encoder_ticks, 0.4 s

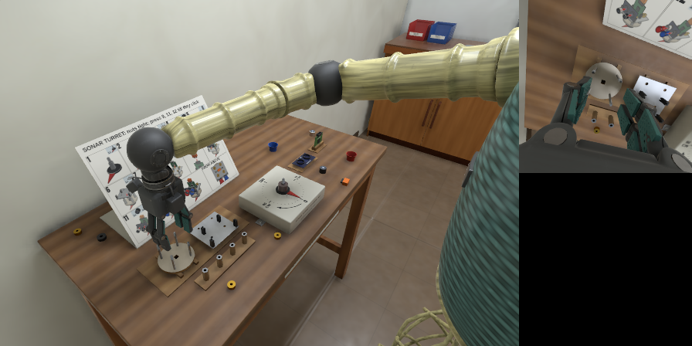R joints 72 11 92 90 73 88 76, 691 175 108, -1 -1 -100, 4 -100 0, 56. Torso joints 839. Base. Camera 221 436 648, 50 -63 -59, -79 -62 0
2867,2176,3090,3067,2876,3052,2913,56,839,0,0,2048

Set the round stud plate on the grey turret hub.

2866,2169,3091,3058,2871,3048,2934,56,839,0,0,2048
